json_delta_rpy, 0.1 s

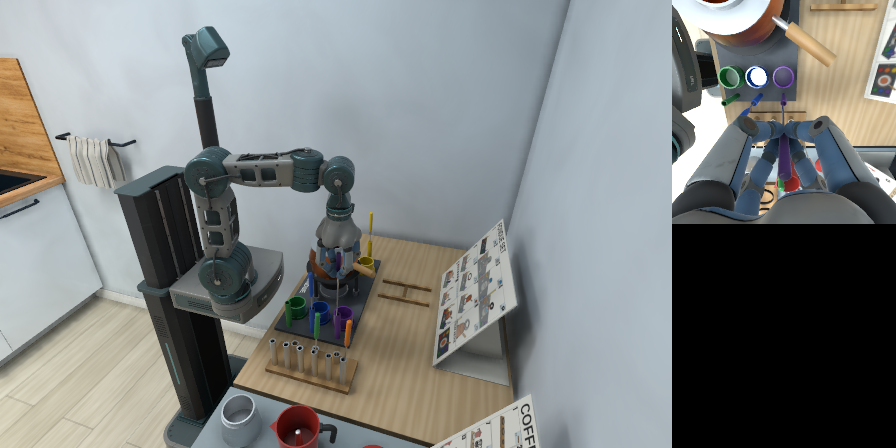R 436 -71 1107, 0 0 -100, 70 -72 0, 7, tips 0 -14 157, 13 0 157, 0 12 157, -13 0 157. Base. Camera 656 -794 1671, -26 83 -49, 95 30 0

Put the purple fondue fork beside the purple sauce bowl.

{"arm": {"position": {"x": 0.0, "y": 0.0, "z": -9.9}, "grip": 0.00}}
